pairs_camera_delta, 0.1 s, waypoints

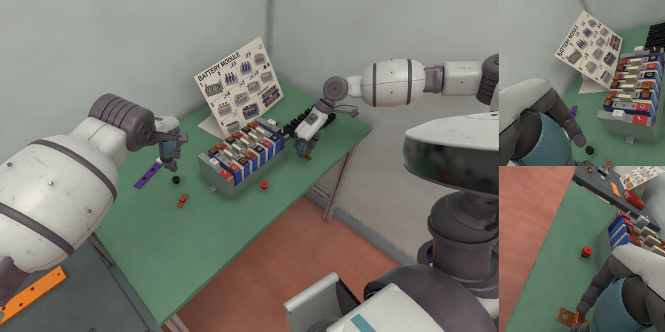R 212 -54 1090, 2 66 75, -85 40 -34, 3, tips 21 42 153, 24 76 155, 9 54 80. L -195 -17 743, 2 66 75, -1 75 -66, 10, tips 22 -37 153, 23 -80 155, 8 -55 93. Base. Camera 850, -2 -66 -75

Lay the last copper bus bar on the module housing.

R: position x=-9 y=-29 z=-34 rotation rx=-0.1 ry=+0.3 rz=+0.1 grip=-3 thumb thumb_x=+2 thumb_y=+15 thumb_z=-4 index index_x=+2 index_y=-15 index_z=-5 middle middle_x=+0 middle_y=+1 middle_z=-2 | L: position x=+1 y=+0 z=+0 grip=-1 thumb thumb_x=+0 thumb_y=+0 thumb_z=+0 index index_x=+0 index_y=+0 index_z=+0 middle middle_x=+0 middle_y=+0 middle_z=+0 | base forward=+0 left=+1 turn_left=+0.0
